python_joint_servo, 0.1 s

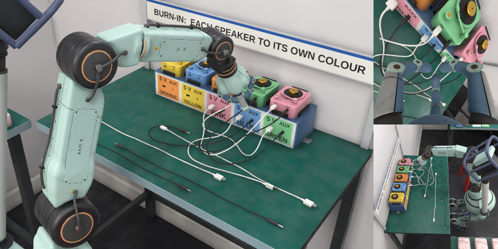R joints 17 -3 94 9 44 53, 554 -133 148, 51 -10 -86, 22 -94 25, 18, tips 0 -17 132, 15 8 133, -15 9 133. Torso joints 11. Base. Camera -481 -704 828, 67 50 -54, 60 -80 1
arm.servo_j([0.296, -0.044, 1.637, 0.149, 0.775, 0.930])
arm.gripper.move(0.018)
arm.move_thumb(0.000, -0.017, 0.132)
arm.move_index(0.015, 0.008, 0.133)
arm.move_middle(-0.015, 0.009, 0.133)
torso.move(0.011)
base.move(0.000, 0.000, 0.000)

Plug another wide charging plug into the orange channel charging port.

arm.servo_j([0.259, -0.076, 1.695, -0.006, 0.773, 1.210])
arm.move_index(0.015, 0.009, 0.133)
